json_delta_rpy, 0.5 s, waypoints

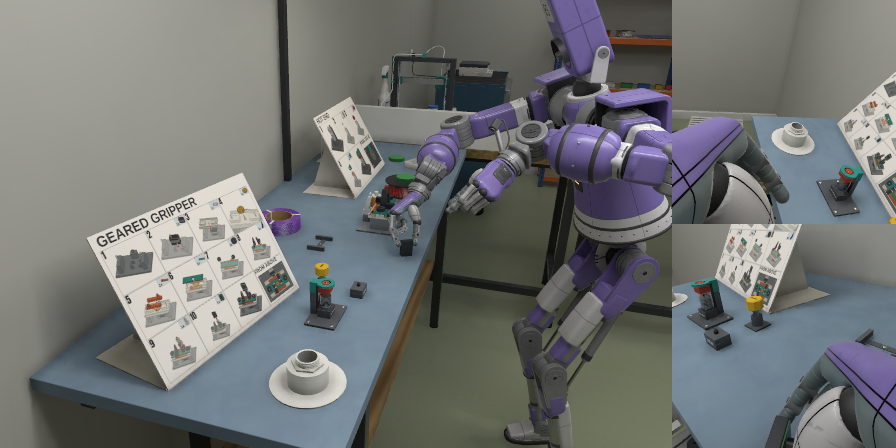R 555 157 41, -10 58 -81, 99 16 0, 14, tips 15 27 124, 16 68 125, 6 43 65, -10 41 57. L 498 372 226, 66 -24 -71, -35 -94 0, 16, tips 14 -25 124, 15 -69 125, 6 -44 74, -10 -40 66. Base. Camera 796 1479 657, -4 -92 -39, -100 4 0

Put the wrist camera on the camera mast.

{"right": {"position": {"x": 3.9, "y": -12.8, "z": 56.9}, "rotation": {"roll": 0.0, "pitch": -0.1, "yaw": -3.4}, "grip": 0.00, "thumb": {"thumb_x": 1.1, "thumb_y": 12.1, "thumb_z": -2.9}, "index": {"index_x": 1.3, "index_y": -11.6, "index_z": -2.8}, "middle": {"middle_x": 0.0, "middle_y": 1.8, "middle_z": -2.9}, "ring": {"ring_x": 0.0, "ring_y": 2.9, "ring_z": -1.8}}, "left": {"position": {"x": -0.2, "y": -0.1, "z": -0.2}, "grip": 0.16, "thumb": {"thumb_x": 0.1, "thumb_y": 0.0, "thumb_z": 0.0}, "index": {"index_x": -0.3, "index_y": 1.2, "index_z": 0.3}, "middle": {"middle_x": -0.1, "middle_y": -0.2, "middle_z": 0.2}, "ring": {"ring_x": -0.2, "ring_y": -0.1, "ring_z": -0.2}}, "base": {"forward": 0.1, "left": 0.2, "turn_left": 0.0}}
